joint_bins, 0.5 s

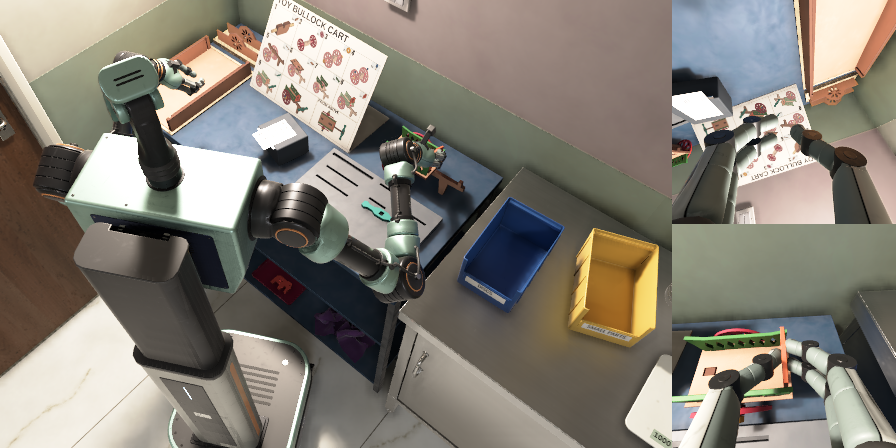R joints 2 40 110 8 -71 134, 568 -486 155, 65 -40 -65, -50 -87 3, 0, tips 0 -9 145, 12 8 146, -12 8 146. L joints 24 13 110 31 -88 -130, 631 219 237, 66 -31 -68, 66 69 32, 13, tips 0 16 146, 12 -14 147, -12 -15 147. Torso joints 749. Base. Camera -515 -432 1367, 55 11 -83, 21 -98 0

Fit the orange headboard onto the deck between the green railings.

127 122 124 122 132 125 0 128 128 128 128 128 128 128 128 128 128 128 128 128 128 128 27 128 128 128 128 128 128 128 128 128 128 128 128 128
